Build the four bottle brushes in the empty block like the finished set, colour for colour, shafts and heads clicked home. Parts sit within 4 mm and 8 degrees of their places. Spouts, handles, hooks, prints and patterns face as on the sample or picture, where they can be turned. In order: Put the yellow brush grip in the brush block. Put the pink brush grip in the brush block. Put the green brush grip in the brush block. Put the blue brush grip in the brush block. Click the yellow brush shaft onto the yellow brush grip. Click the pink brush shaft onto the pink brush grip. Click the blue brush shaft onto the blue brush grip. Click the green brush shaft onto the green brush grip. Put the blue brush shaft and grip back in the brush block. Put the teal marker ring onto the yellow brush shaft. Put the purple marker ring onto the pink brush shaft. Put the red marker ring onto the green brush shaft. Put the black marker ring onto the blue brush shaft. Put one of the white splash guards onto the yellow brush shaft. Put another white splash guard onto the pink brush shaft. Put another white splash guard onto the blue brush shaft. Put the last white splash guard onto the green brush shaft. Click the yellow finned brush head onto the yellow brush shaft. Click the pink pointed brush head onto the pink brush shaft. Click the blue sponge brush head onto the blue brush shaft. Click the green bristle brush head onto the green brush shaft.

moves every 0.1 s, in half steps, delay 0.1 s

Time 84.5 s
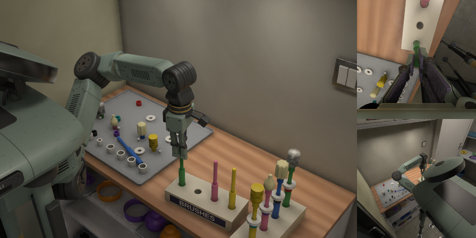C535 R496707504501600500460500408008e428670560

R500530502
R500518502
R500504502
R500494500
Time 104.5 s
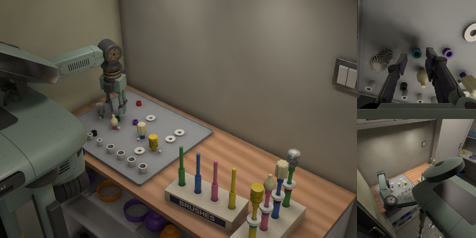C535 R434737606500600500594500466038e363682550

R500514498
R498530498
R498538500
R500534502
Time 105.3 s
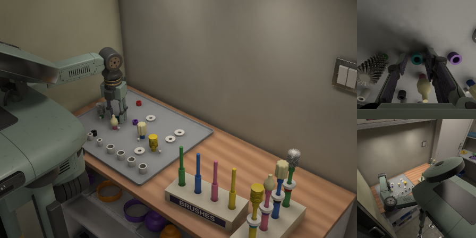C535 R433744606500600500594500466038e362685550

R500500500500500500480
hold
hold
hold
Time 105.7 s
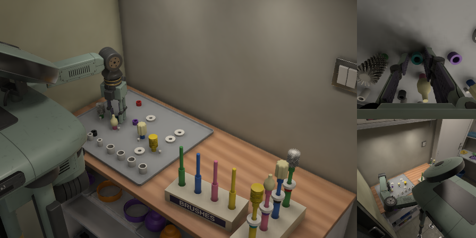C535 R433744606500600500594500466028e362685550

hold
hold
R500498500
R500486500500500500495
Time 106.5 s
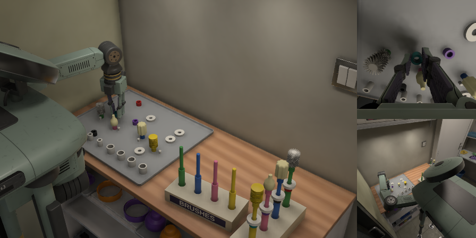C535 R434736605500600500594500466021e363682550

R541414451500506502500e516472499
R554426438500508502500e519488508
R561440431498510500500e525486509
R569454424498512500500e529482508
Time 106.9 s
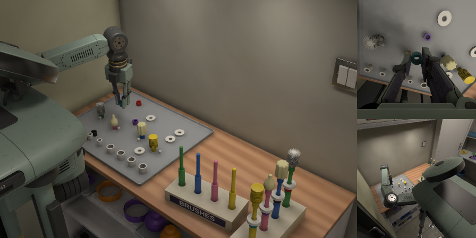C535 R443719594500600501592500461020e366676549

R574464421498512500500e534498521
R576474420500514500500e541502527
R578478418498518500500e546494524
R578480420498520500500
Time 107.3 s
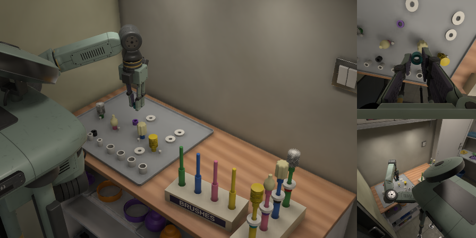C535 R458712578500600501588501453020e373675552

R580482421498520500500
R580482419500520500500
R578482420500520500500e571492523
R578482418500520498500e580506529
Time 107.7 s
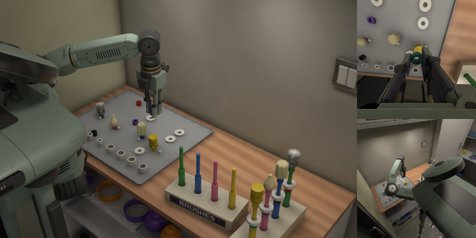C535 R474708561499600501580501440020e385670555

R578484420498522498500e583500521
R579482416498522500500e586484508
R579480416498522500500e594492509
R577482416500522500500e602506511
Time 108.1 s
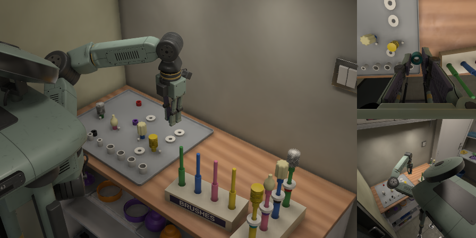C535 R490704543499600500570501429020e403668559

R575484415500522498500e600500500
R573482413500520498500
R569480412498520498500
R567480412498520500500e602502482
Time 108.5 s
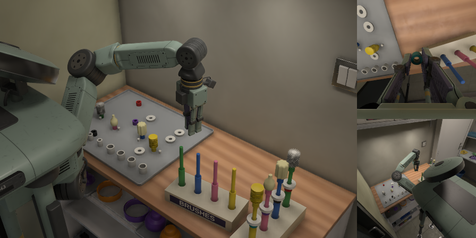C535 R505701525500600501558501419020e423667558

R568482410500518500500e607508477
R564486409500516500500e595496465
R561484404500516498500e586484452
R557482404500516498500e588498451
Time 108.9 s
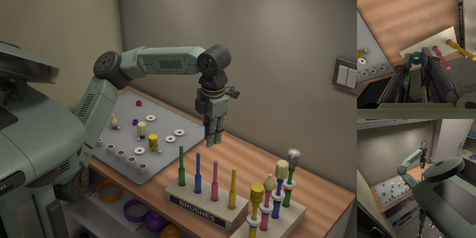C535 R519697506499600500547501412020e445666552

R555486403498514498500e592510450
R547492410498510500500e580506449
R539494422500508500500e559496451
R526500442
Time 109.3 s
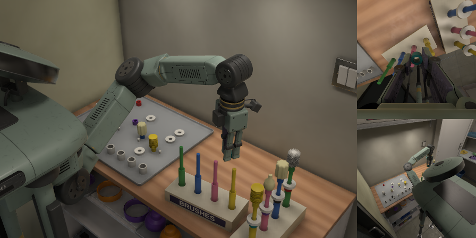C535 R530694485499600500539501408020e465666538

R516506464
R507508485498500498500
hold
hold
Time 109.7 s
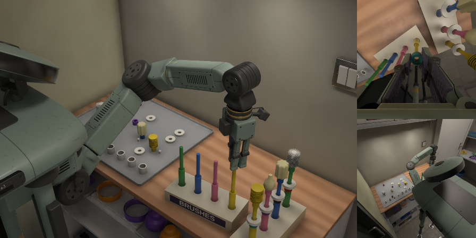C535 R532695480500600500538500407020e468665535

hold
R498508500
R496518501
R496524501
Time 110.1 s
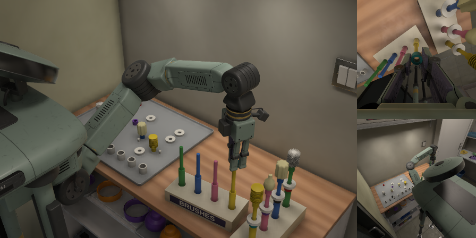C535 R532696480500600500538500407020e468666536

R498524500
R500530500
R500538500
R500554500
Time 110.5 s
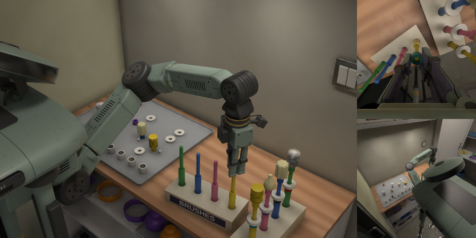C535 R531702480500600500538500407020e468668538

R500564500
R500566500
R500556500
R500542500
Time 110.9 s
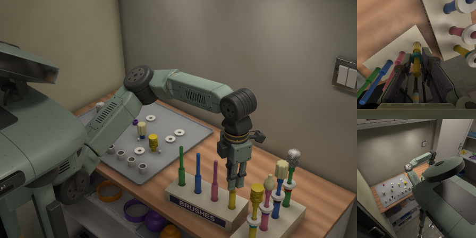C535 R531715480500600500538500407020e468673541

R500528500
R500512500
R500504500
hold
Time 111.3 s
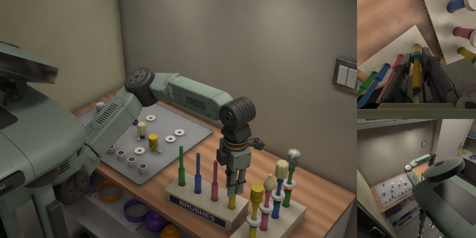C535 R531719480500600500538500407021e468675542

hold
R500504500500500500517
hold
hold
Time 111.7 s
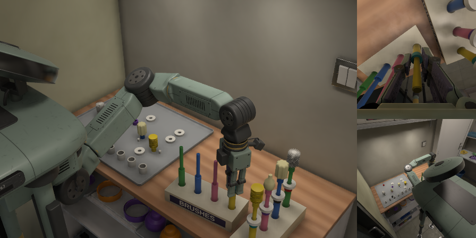C535 R531720480500600500538500407023e468675542

hold
hold
R500498500
R500492500
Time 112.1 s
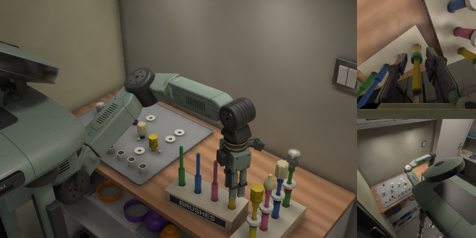C535 R531720480500600500538500407038e468675542

R500478500
R500458500
R500434500
R500418500e503472478
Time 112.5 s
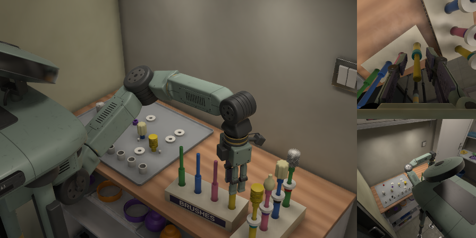C535 R531714480500600500538500407038e468674541

R500410502
R499424514
R499444533
R498472557
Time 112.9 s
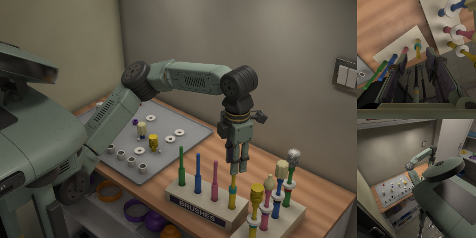C535 R531696483500600500538499407038e466667538

R495498585
R487514601
R480522606
R472524605
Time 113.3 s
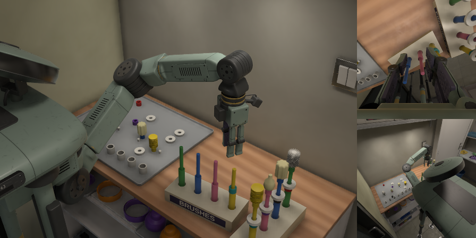C535 R530697500500600499538499407038e461668544

R465526601
R455524597
R449524596
R444526594e430534543
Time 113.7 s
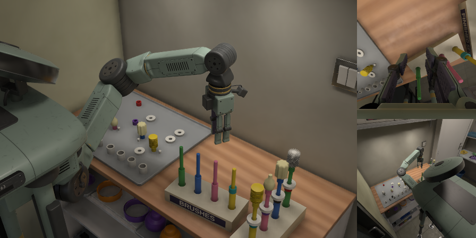C535 R522702521501600500538499407038e448674555

R438526591e417520534
R433526586e407502524
R428524581
R424524580
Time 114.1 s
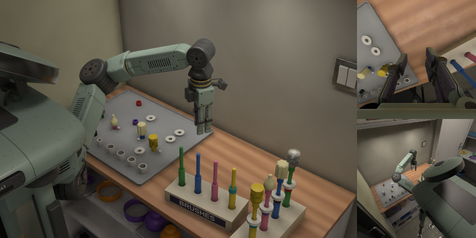C535 R509707539500600500538500407038e430678563

R422526580e403504506
R421526575e404498498
R419524573
R419524575e411510494
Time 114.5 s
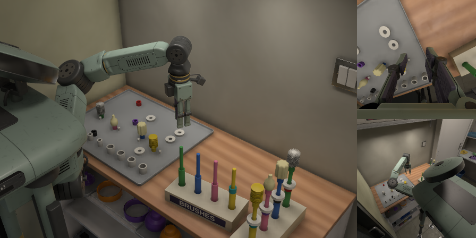C535 R493712556501600500538500407038e410680565

R419524573e415502486
R417524573e419508485
R417526575e425520486
R421528575e431502477
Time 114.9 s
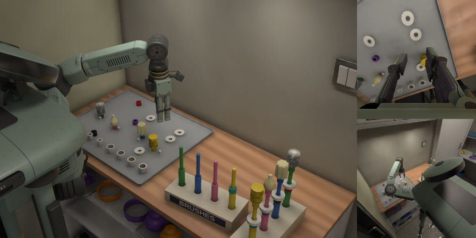C535 R476718571501600500538499407038e392682563

R423530576e438498475
R427532575
R429538577
R438546573
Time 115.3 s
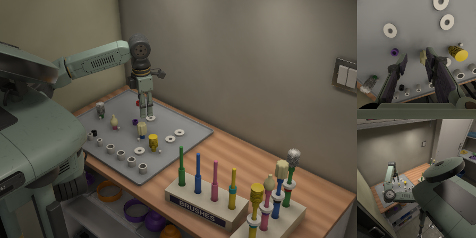C535 R461724588501600500538499407038e379685560

R450550563
R467548542
R483542523
R494528509
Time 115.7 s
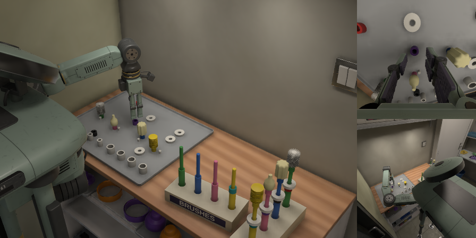C535 R451734599500600499538499407038e373691559

R500512502
hold
hold
R500514500
